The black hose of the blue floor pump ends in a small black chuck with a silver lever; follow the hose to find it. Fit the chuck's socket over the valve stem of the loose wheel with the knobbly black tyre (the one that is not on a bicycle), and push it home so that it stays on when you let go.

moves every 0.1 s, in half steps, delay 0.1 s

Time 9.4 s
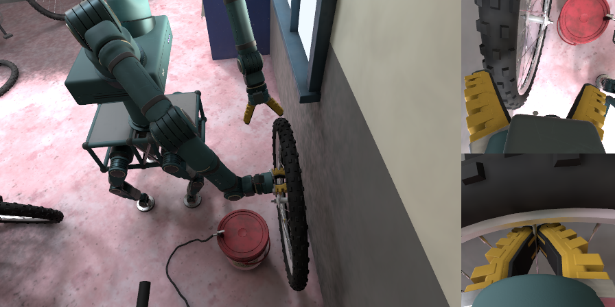C551 R529706384599488503506522403000e450633379 L510686436519588457402518493081e477573497

R489500499500500497500 L493500498
hold
L497500500
hold
hold
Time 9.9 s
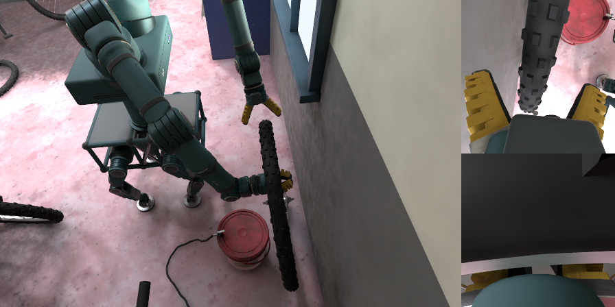C551 R526706384599487503506522403000e449634379 L509686436519588457402518493081e476572494

hold
L500508497499498496500
L501516492501496492500
L500528484501492486500
L505534481500486482500
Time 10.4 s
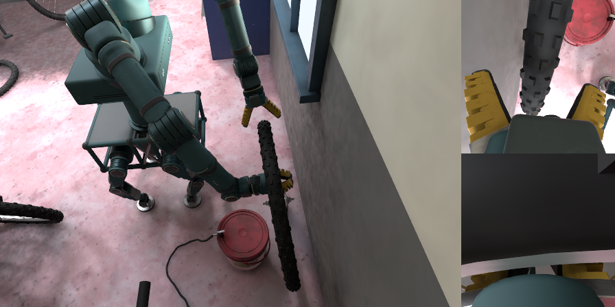C551 R527706384599486503506522403000e449634379 L509689435524587457403522492081e473572489

L507540477499486477500
L508538475499486477500
L509536477500488482500
L510532481500492487500
L511528486499496493500
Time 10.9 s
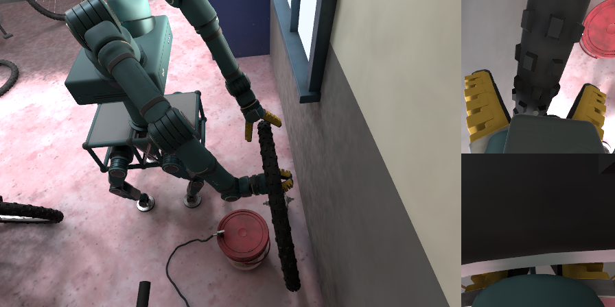C551 R527706384599486503506522403000e449634379 L511698429542582461409538481081e456582466

L511524491
L509516492
L506510495
hold
R500498500500500500500
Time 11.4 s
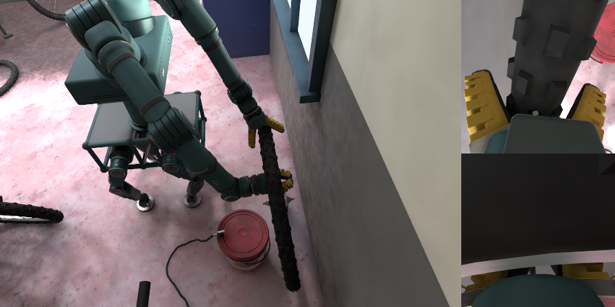C551 R527706384599486503506521403000e449634379 L513703427544581461410539480081e454589463

hold
L500500500500500500460
L500500500500500500460
L500500500500500500460
L500500500500500500460
L500500500500500500460
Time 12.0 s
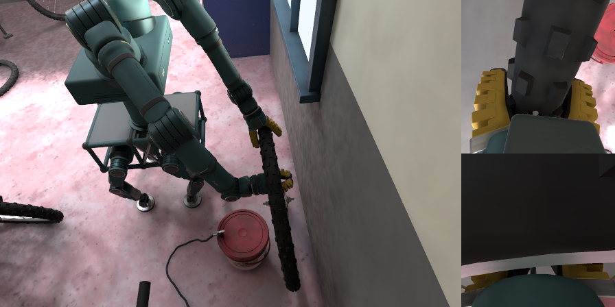C551 R526706384599486503506521403000e449634379 L513703427544581461410540480051e454590463

R503500500 L500500500500500500490
L498500501500500500490
L503498503500498500490
L501498502502498499490
L501498502502500499490
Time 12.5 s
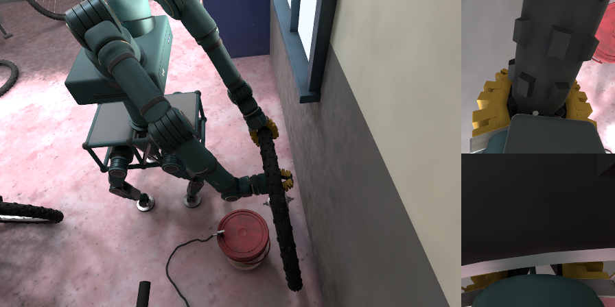C551 R527706384599486503506521403000e449634379 L513703427544581461410539480037e455590464

hold
hold
L501498502500498497500
hold
hold
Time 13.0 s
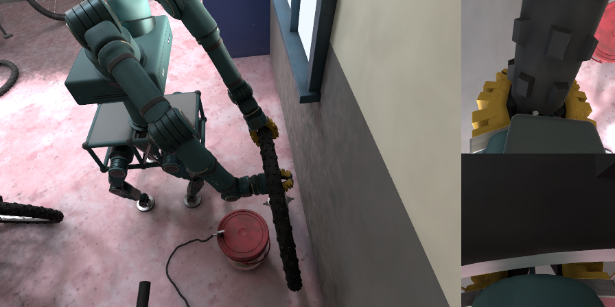C551 R527706384599486503506521403000e449634379 L513703427543581461410539481036e455590464

R489500499
R477500498500498500500
R469500494500496500500
R468502495500494500500
R471502496500494500500
